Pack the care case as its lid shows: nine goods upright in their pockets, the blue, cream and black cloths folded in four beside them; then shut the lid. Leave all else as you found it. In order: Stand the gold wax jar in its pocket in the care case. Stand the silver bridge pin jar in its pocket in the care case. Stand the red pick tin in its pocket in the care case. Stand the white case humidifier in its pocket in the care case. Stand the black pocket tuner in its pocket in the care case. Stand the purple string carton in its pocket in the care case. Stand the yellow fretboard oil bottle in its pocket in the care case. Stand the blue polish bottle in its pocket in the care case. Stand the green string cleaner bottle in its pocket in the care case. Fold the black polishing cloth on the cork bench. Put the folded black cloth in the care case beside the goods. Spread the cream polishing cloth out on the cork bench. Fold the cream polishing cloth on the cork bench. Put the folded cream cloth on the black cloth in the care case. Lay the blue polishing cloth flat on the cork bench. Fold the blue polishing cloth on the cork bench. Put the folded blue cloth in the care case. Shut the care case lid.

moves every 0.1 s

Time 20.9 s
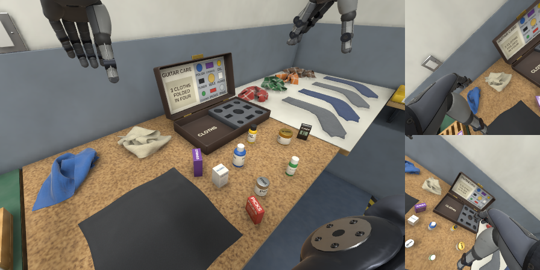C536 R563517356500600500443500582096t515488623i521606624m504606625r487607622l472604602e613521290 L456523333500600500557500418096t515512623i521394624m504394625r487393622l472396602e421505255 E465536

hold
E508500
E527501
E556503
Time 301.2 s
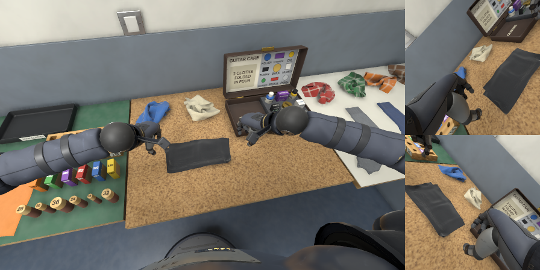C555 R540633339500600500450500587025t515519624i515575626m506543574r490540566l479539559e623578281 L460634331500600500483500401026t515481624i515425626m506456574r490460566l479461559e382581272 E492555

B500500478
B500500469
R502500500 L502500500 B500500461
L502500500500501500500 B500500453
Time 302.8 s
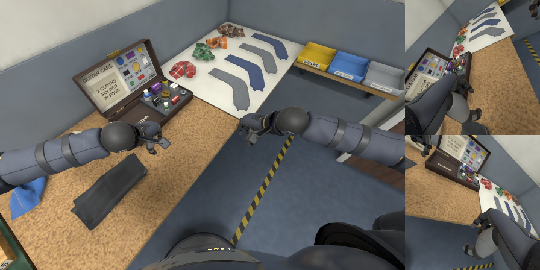C555 R540634339499600500451500587025t515519624i515575626m506543574r490540566l479539559e622578284 L461634332500600500482500402026t515481624i515425626m506456574r490460566l479461559e381581269 E492555

B500500423
B500500427
B500500432
B500500438
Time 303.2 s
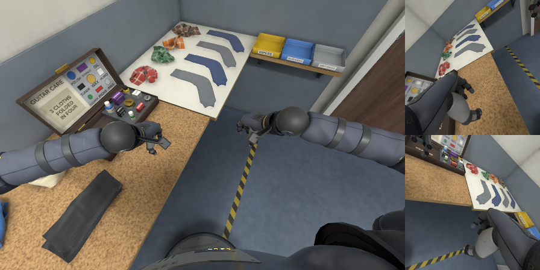C555 R540634339499600500451500587025t515519624i515575626m506543574r490540566l479539559e622578283 L461634332500600500482500402026t515481624i515425626m506456574r490460566l479461559e381581270 E492555

B500500444
B500500451
R499499500 L499500499 B500500459
B500500468
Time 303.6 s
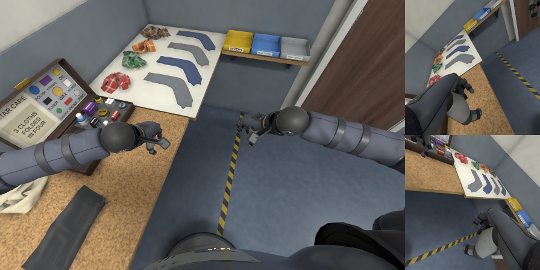C555 R540633339499600500451500587025t515519624i515575626m506543574r490540566l479539559e623578282 L460634331500600500482500402026t515481624i515425626m506456574r490460566l479461559e381581271 E492555

B500500476
R499500500 L499500500 B500500484
R498500500500499500500 L498500500
B507500499
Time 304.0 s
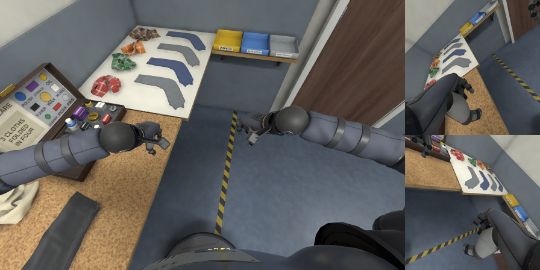C555 R539633339499600500450500587025t515519624i515575626m506543574r490540566l479539559e623578280 L460634332500600500482500402026t515481624i515425626m506456574r490460566l479461559e382581272 E492555

B521500501
B537500501
B549500501
B556500500
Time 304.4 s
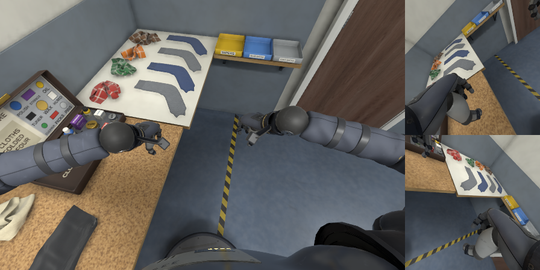C555 R539633339499600500450499587025t515519624i515575626m506543574r490540566l479539559e624579278 L460633332500600501482501402026t515481624i515425626m506456574r490460566l479461559e382581269 E492555

B558500500
B553500500
B543500500
B529500500
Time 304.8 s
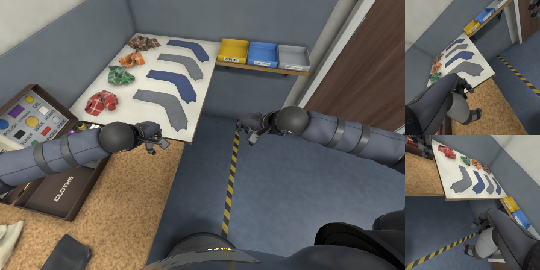C556 R540634339499600500450500587025t515519624i515575626m506543574r490540566l479539559e624578278 L460634331500600500482500402026t515481624i515425626m506456574r490460566l479461559e383581269 E492555

B514500501
B503500504
B499500511
B499500521
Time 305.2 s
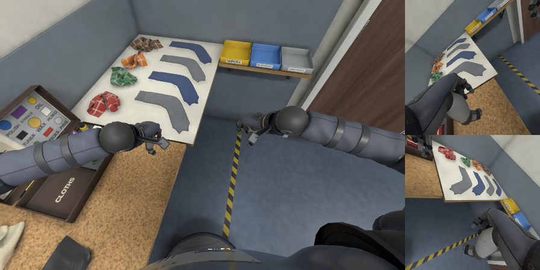C555 R539633340499600500450499587025t515519624i515575626m506543574r490540566l479539559e624579280 L460633332500600500482500402026t515481624i515425626m506456574r490460566l479461559e382581274 E492555

L499500500500499500500 B499500531
R498501503 L498502502 B500500539
B500500547
B500500554
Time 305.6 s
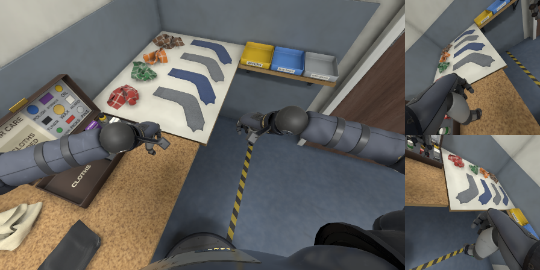C555 R539634339499600500450500587025t515519624i515575626m506543574r490540566l479539559e623579280 L460634331500600500483500401026t515481624i515425626m506456574r490460566l479461559e382581271 E492555

L499499498 B500500561
B500500567
R499500501 B500500572
B500500576
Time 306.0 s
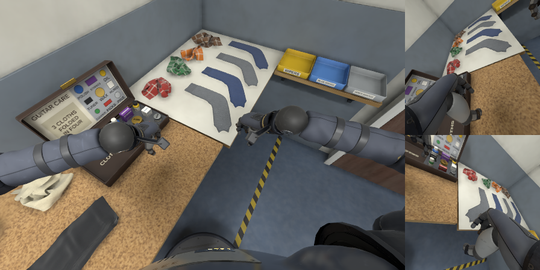C555 R539633339499600500450500587025t515519624i515575626m506543574r490540566l479539559e623579281 L460634331500600500483500401026t515481624i515425626m506456574r490460566l479461559e382581272 E492555

R499500500 B500500580
B500500582
B500500584
B500500584
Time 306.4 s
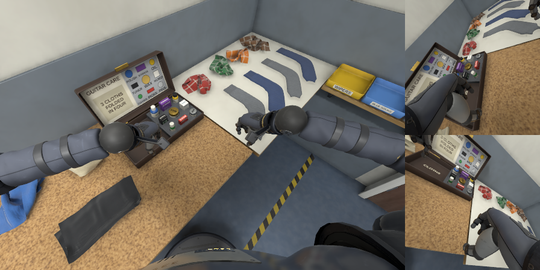C555 R539633340499600500450500587025t515519624i515575626m506543574r490540566l479539559e625579277 L460634331500600500483500402026t515481624i515425626m506456574r490460566l479461559e384581276 E492555

B500500583
B500500581
B500500579
B500500575
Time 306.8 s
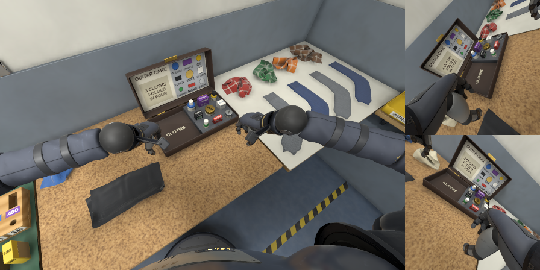C555 R539633340499600500450500587025t515519624i515575626m506543574r490540566l479539559e625579277 L460634331500600500483500402026t515481624i515425626m506456574r490460566l479461559e384581275 E492555

B500500570
B500500565
B500500559
R501500499 B500500551
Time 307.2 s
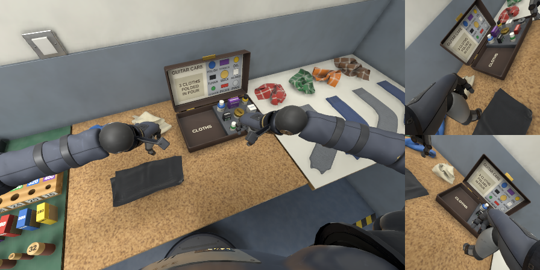C555 R539633340500600500450500587025t515519624i515575626m506543574r490540566l479539559e624579279 L460634331500600500483500402026t515481624i515425626m506456574r490460566l479461559e383581274 E492555

B500500543
L501500500 B500500535
R501500500 B500500527
B500500518
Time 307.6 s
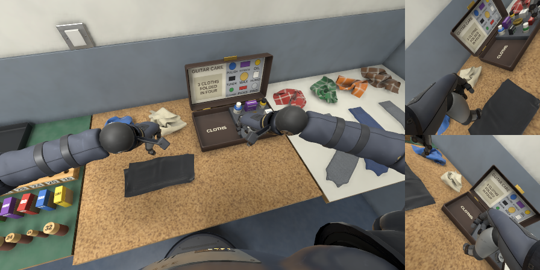C555 R539633339500600500450500587025t515519624i515575626m506543574r490540566l479539559e624579280 L460634331500600500483500402026t515481624i515425626m506456574r490460566l479461559e383581273 E492555

R501500500 L501500500 B500500509
R502500500
L501499500
hold
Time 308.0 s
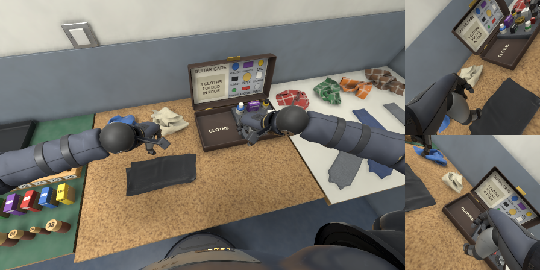C555 R540634339499600500450500587025t515519624i515575626m506543574r490540566l479539559e623578280 L460634331500600500483500401026t515481624i515425626m506456574r490460566l479461559e382582272 E492555

hold
L500500500
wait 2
R500501500 L500501500
R500506500e500506500 L500506500e500506500
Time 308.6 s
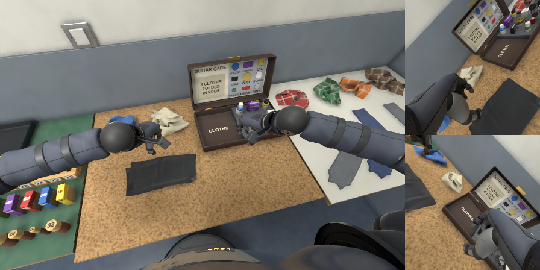C555 R540634340499600500450500587025t515519624i515575626m506543574r490540566l479539559e623579280 L460634331500600500483500401026t515481624i515425626m506456574r490460566l479461559e382582272 E492555

R500515500e500515500 L500515500e500515500
R500522500e500522500 L500522500e500522500
R500526500e500524500 L500526500e500524499
R500526500e500524500 L500526500e500524499
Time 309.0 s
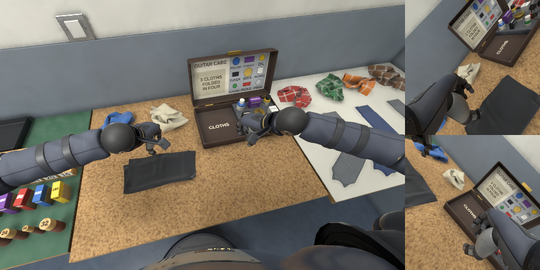C555 R540635339499600500450500587025t515519624i515575626m506543574r490540566l479539559e623579280 L460634331500600500483500402026t515481624i515425626m506456574r490460566l479461559e382582272 E492555

R500523500e500523500 L500523499e500523500
R500517500e500521500 L500517499e500521501
R500508500e501512500 L500509500e500512501
hold
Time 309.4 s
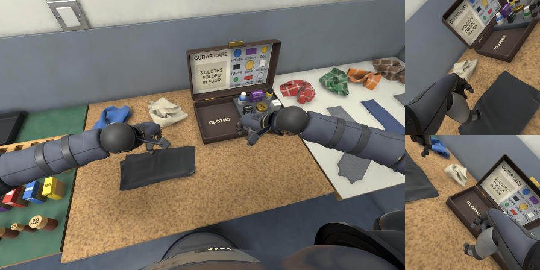C555 R540634339499600500450500587025t515519624i515575626m506543574r490540566l479539559e624579280 L460634331500600500483500402026t515481624i515425626m506456574r490460566l479461559e382582272 E492555

hold
hold
hold
R494500500500497500500 L500500497501504500500
